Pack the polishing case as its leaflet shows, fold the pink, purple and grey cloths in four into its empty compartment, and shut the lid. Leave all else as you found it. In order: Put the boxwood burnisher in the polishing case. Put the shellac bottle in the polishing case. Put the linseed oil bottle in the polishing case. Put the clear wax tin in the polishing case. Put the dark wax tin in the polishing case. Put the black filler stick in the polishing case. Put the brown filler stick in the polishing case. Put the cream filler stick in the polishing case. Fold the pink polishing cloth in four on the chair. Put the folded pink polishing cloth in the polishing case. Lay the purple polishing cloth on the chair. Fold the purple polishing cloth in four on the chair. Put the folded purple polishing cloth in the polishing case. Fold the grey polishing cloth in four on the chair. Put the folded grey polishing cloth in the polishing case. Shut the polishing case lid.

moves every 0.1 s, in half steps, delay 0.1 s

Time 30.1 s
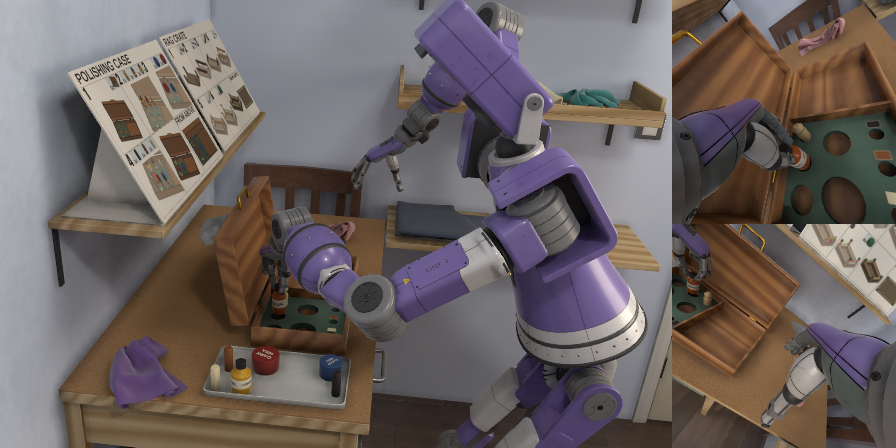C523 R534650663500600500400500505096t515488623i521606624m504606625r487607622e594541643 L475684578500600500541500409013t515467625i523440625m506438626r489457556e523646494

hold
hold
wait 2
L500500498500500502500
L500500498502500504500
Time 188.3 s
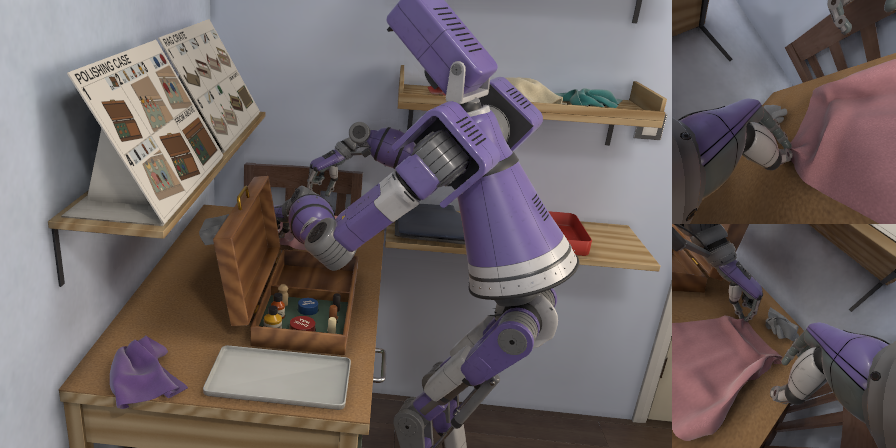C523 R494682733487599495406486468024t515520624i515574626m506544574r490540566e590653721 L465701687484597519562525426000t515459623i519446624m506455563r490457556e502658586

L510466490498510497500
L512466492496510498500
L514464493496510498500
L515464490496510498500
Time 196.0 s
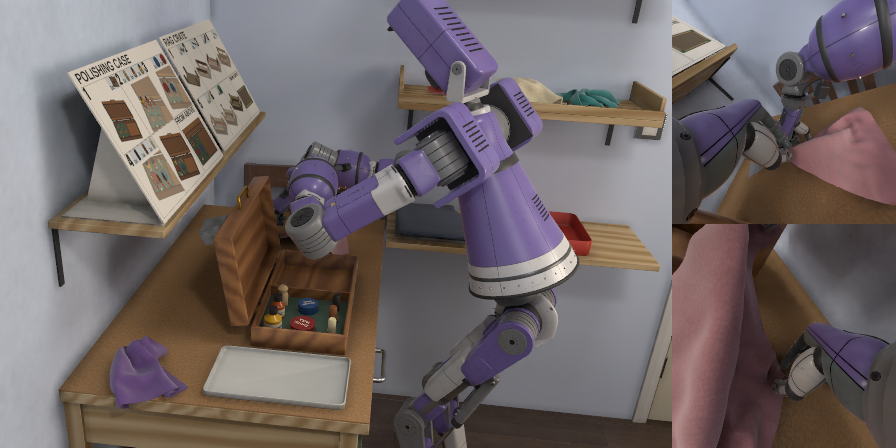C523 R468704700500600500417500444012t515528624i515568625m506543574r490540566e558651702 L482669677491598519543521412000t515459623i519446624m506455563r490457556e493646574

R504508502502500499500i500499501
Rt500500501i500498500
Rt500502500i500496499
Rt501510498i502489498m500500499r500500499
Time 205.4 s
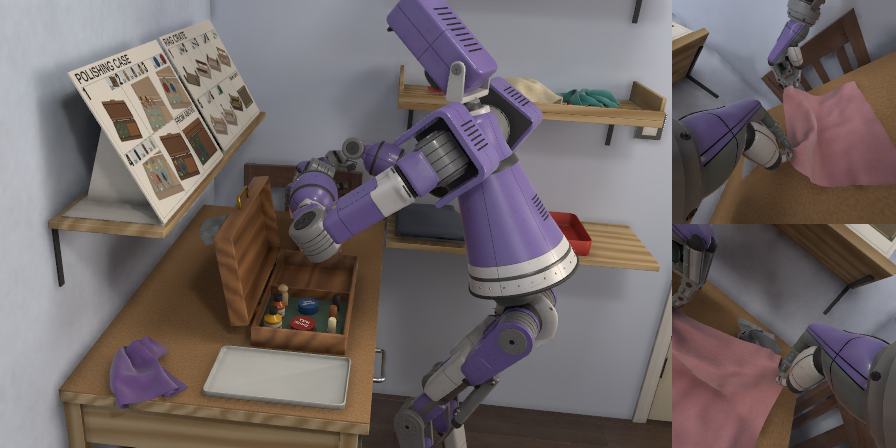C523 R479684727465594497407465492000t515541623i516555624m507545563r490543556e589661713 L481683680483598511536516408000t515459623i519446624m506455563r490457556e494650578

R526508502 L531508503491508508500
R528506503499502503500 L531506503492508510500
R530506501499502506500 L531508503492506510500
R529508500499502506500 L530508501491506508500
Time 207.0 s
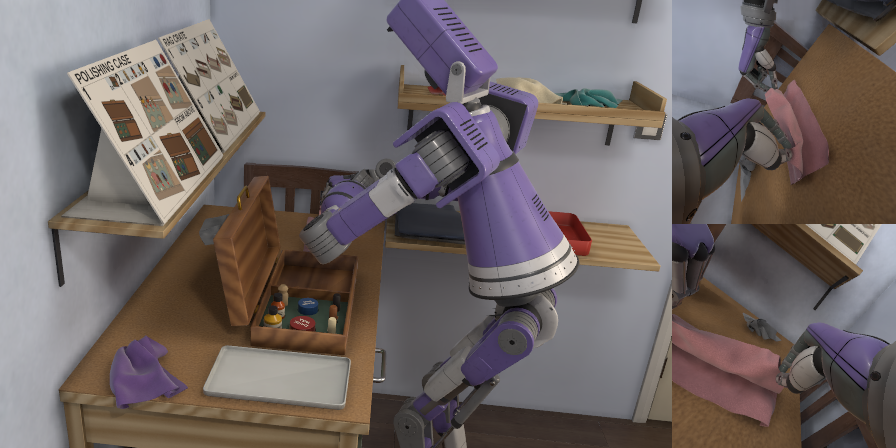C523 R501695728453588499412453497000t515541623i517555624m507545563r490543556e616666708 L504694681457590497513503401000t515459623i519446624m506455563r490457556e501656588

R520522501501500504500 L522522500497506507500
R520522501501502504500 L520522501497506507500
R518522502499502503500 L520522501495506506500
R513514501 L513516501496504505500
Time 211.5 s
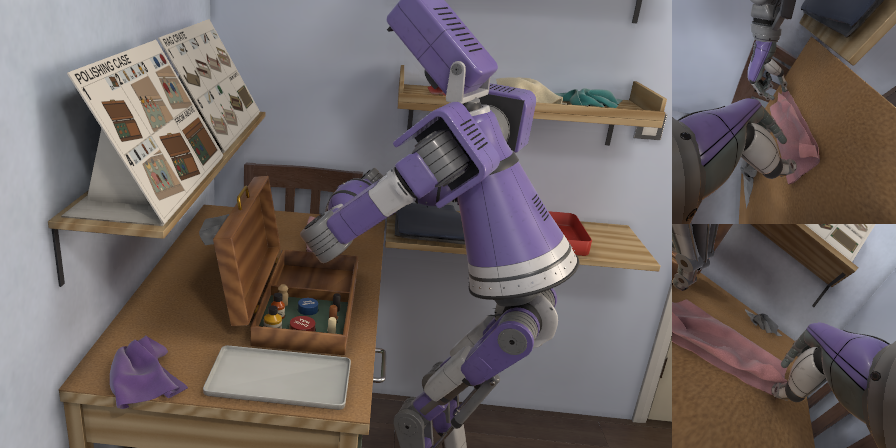C523 R506700728450587499413450498017t514524625i515569625m506543574r490540566e621666707 L509690678457590498507501400017t515476624i515431625m507456574r490460566e499655586

L494484477505502472500
L491482477505500472500
L491482477505500472500
L493484476505500472500
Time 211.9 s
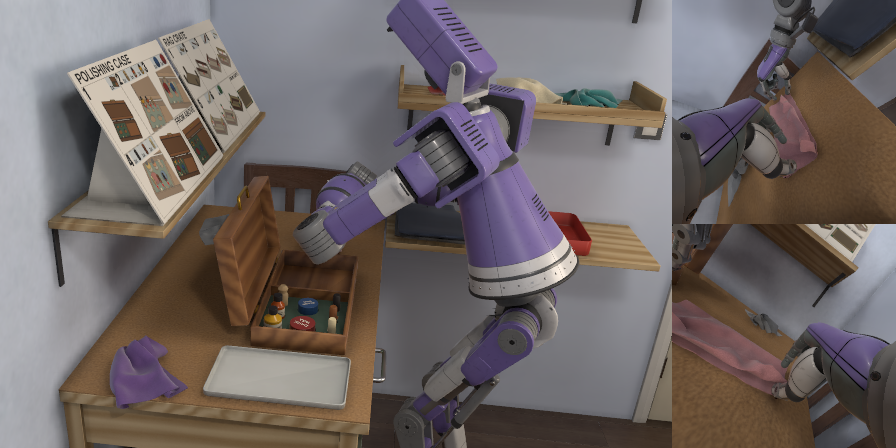C523 R506700728450587499413450498017t514524625i515569625m506543574r490540566e621666707 L508686673477597501507503400017t515476624i515431625m507456574r490460566e496651577

L493486478504500473500
L494486480505502475500
L494488485504502481500
L496492491502500489500
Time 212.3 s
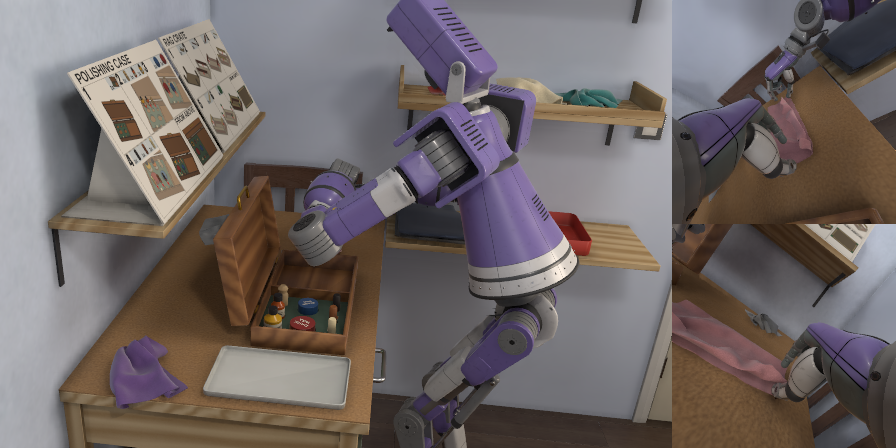C523 R506700728450587499413450498017t514524625i515569625m506543574r490540566e621666707 L507683668496600505507505400017t515476624i515431625m507456574r490460566e494648569

L497496495
hold
hold
R497500499501500497500i500501500 L499504506t500501500i500498500
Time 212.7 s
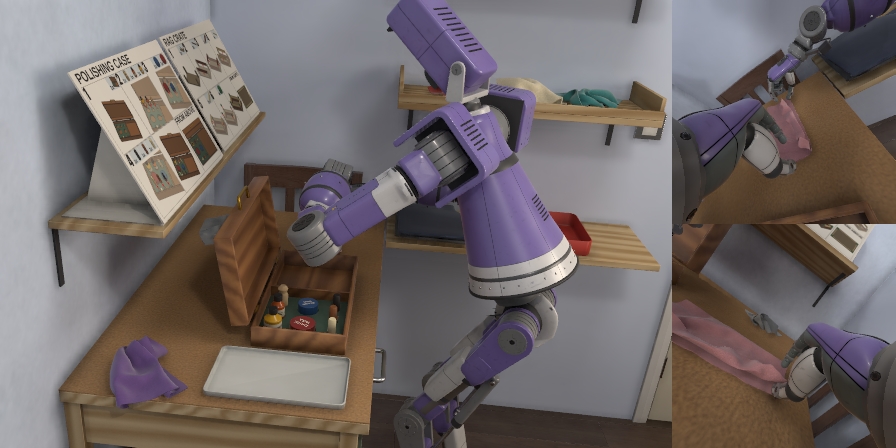C523 R506700728450587499413450498017t514524625i515569625m506543574r490540566e621666707 L507682667499600505507505400017t515476624i515431625m507456574r490460566e494648568

R497498499500500493500t501498500i500503500 L495508513499500498500t500503500i500497500
R496498498500500486500 L489512522499502498500t500504500i500496500
R493498497501500480500 L484516530
R492498498501500477500t500497500i500503500 L481518537498502501500t501505500i500495500
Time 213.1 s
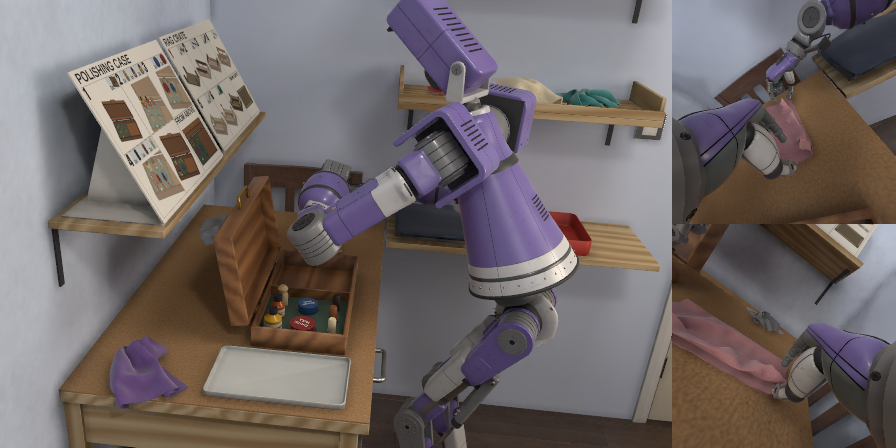C523 R506700728457590499410457498020t515522625i515571625m506543574r490540566e618666708 L505684671500600505506505400022t515479624i515428625m507456574r490460566e494649572

R493498497500500476500i500502500 L481520540497502499500t501503500i500497500
R493498497501500473500t500496500i500503500 L481520540497504499500t500507500i500493500
R492498498502500474500t500498500 L483520538t500502500i500498500
R493500500502500474500t500496500i500504500 L481520537498502501500t500507500i500493500
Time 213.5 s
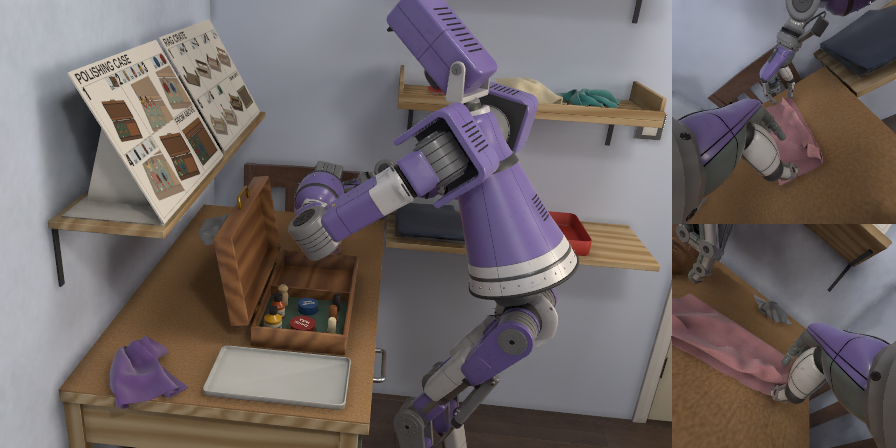C523 R505700727475597500403475498025t515519625i515574625m506543574r490540566e611664712 L501689679500600503504502400030t515484624i515422625m507456574r490460566e494649581

R494500499500500476500t500498500i500502500 L481520537498502501500t500502500i500498500
R494500499500500476500t500496500i500504500 L481520537t500507500i500493500
R493500497500500478500 L483522536498502501500t500502500i500499500
R494504499501500487500i500502500 L488522525t500506500i500494500
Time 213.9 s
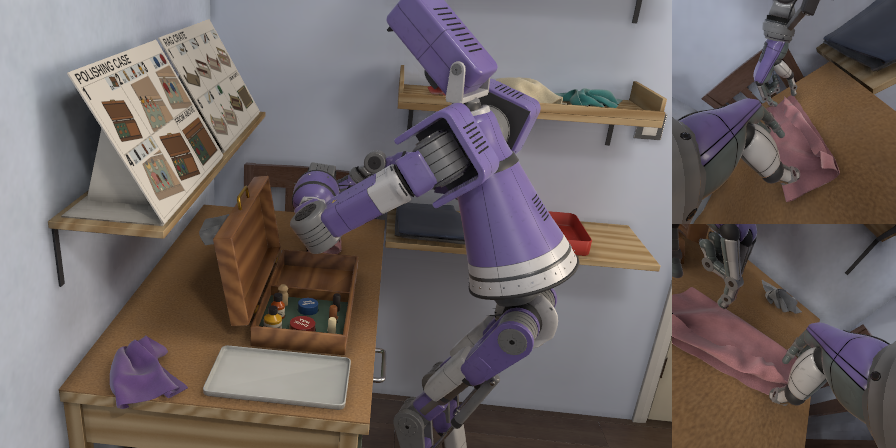C523 R504700727493600500400493498030t515516625i515578625m506543574r490540566e603662714 L498693687500600501503501400039t515490624i515416625m507456574r490460566e495649589

R496506498 L493522514
R501508497 L498524504
R500508500 L501524502
R500510500 L500526500
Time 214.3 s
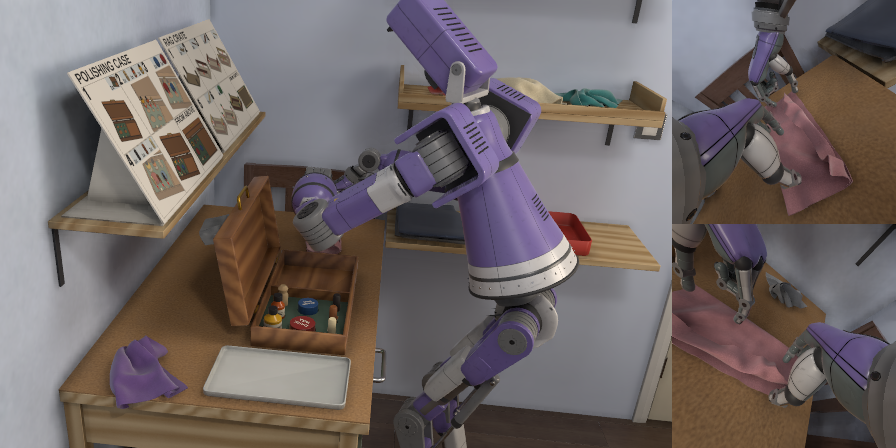C523 R504701727496600500400496498032t515514625i515579625m506543574r490540566e602662714 L496698690500600501502501400045t515494624i515412625m507456574r490460566e497651592

R500508500 L498524501
R500506500 L500518500
R500504500 L502512499
hold
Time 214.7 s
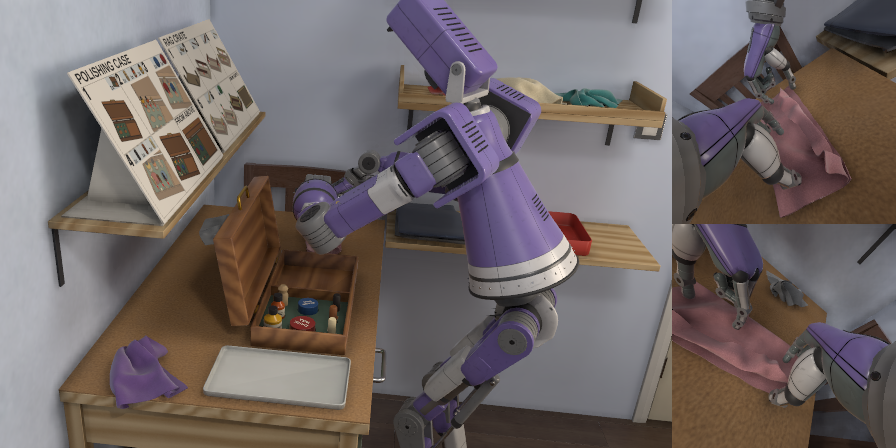C523 R504703727496600500400496498032t515514625i515579625m506543574r490540566e602663714 L496703690500600501502501400045t515494624i515412625m507456574r490460566e498652592

hold
hold
R503500501
R506500501 L504500499
R510500500 L510500500
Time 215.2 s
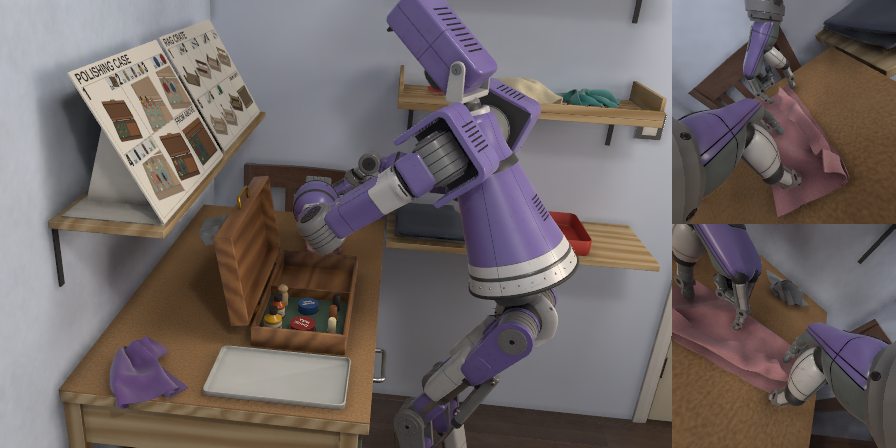C523 R504703727496600500400496498032t515514625i515579625m506543574r490540566e602663714 L497703690500600501502501400045t515494624i515412625m507456574r490460566e498652591

R514500500 L514500500
R516500502 L517500500e498498501
R517500500 L517500500
R517500500 L516500502
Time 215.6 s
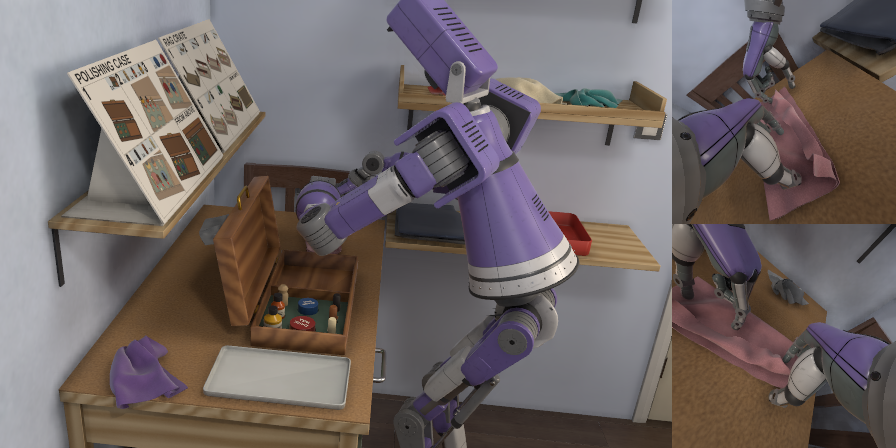C523 R508703727496600500400496498032t515514625i515579625m506543574r490540566e606662714 L500703690500600501502501400045t515494624i515412625m507456574r490460566e498653591

R517500500 L518500502
R517500500 L517500500
R516500502 L517500500
R516500502 L517500500
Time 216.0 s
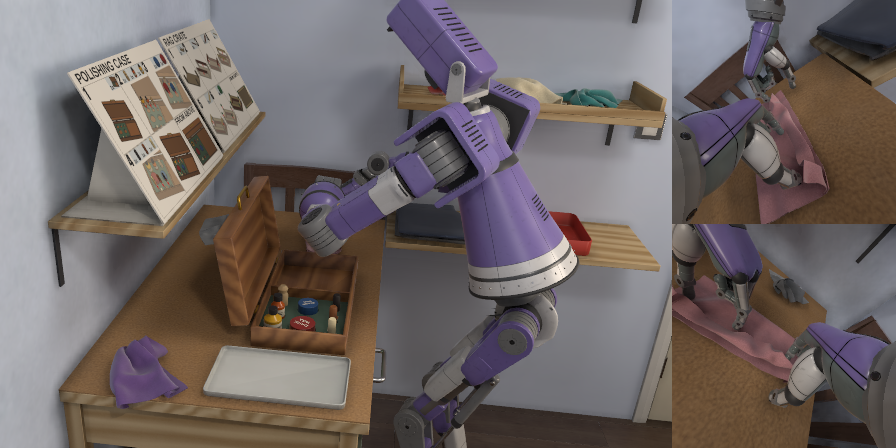C523 R511703727496600500400496498032t515514625i515579625m506543574r490540566e609662714 L504703690500600501502501400045t515494624i515412625m507456574r490460566e499654592

R517500500 L517500500
R517500500 L517500500
R517500500 L518500502
R517500500 L517500503
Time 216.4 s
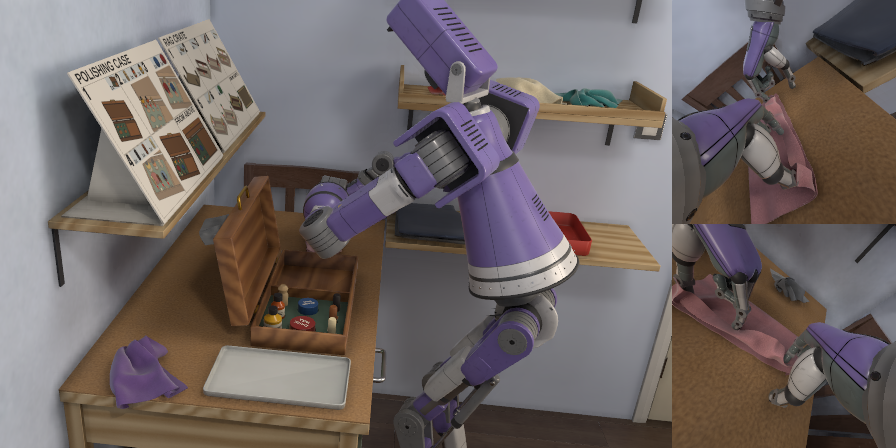C523 R515703727496600500400496498032t515514625i515579625m506543574r490540566e613661715 L508703691500600501502501400045t515494624i515412625m507456574r490460566e500655592

R517500500 L517500500
R517502500 L516500499
R516500502 L517500500
R516500502 L517500500
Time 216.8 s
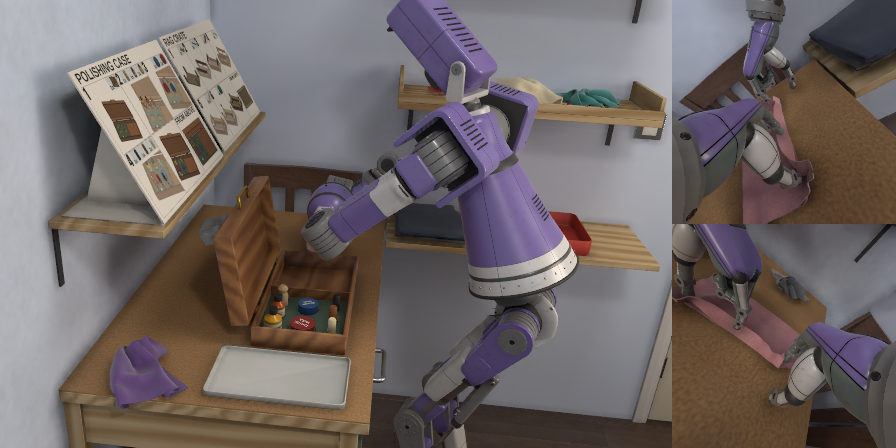C523 R519703727496600500400496498032t515514625i515579625m506543574r490540566e617661715 L511703691500600501502501400045t515494624i515412625m507456574r490460566e501656592

R517500500 L517500500
R517500500 L516500502
R517500500 L516500502
R516500502 L517500500
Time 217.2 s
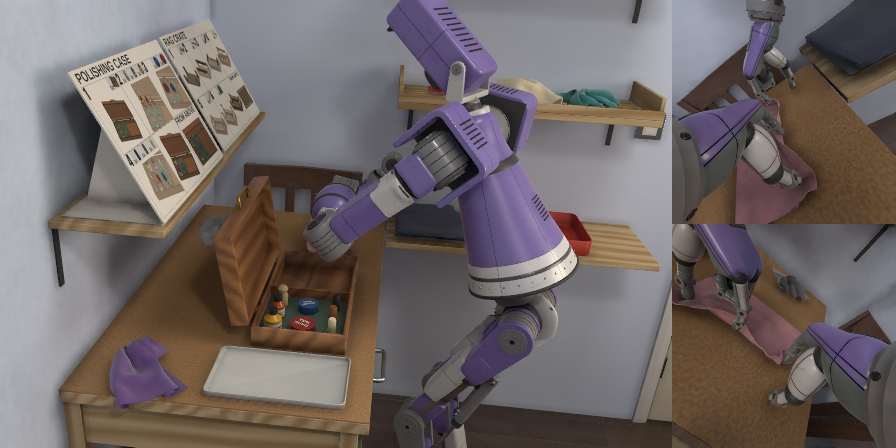C523 R522703727496600500400496498032t515514625i515579625m506543574r490540566e621660715 L515703691500600501502501400045t515494624i515412625m507456574r490460566e502657592

R516500502 L516500502
R510500500 L510500500
R507500500 L507500500
hold
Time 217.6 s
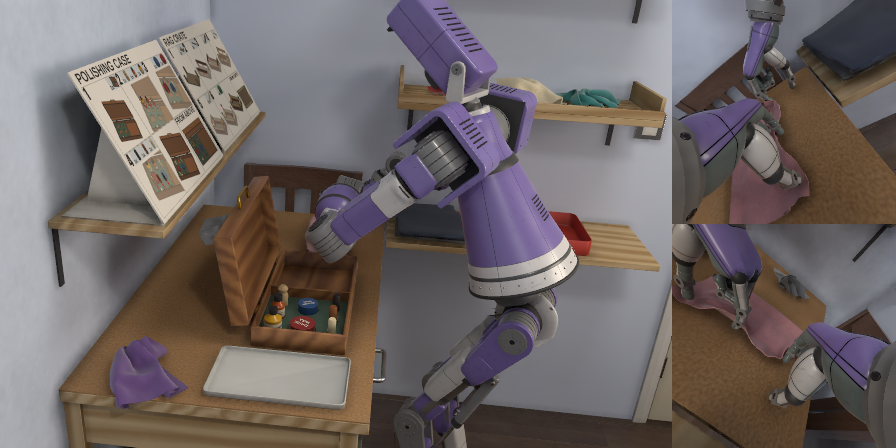C523 R525703727496600500400496498032t515514625i515579625m506543574r490540566e623659715 L517703691500600501502501400045t515494624i515412625m507456574r490460566e503658593

hold
hold
R500496500 L500494500
R503492501 L502488499
R504486502 L503476501
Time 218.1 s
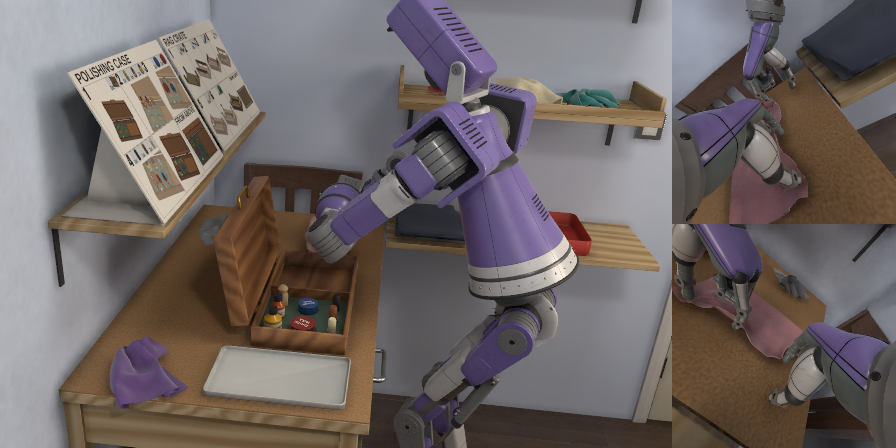C523 R525702727496600500400496498032t515514625i515579625m506543574r490540566e624658715 L518702691500600501502501400045t515494624i515412625m507456574r490460566e503658593

R506482501e504498502 L504466499
R506476501e504496502 L503462498
R506476501 L500462493t500499500i500501500
R505476504 L494464477t500494500i500506500r500500499
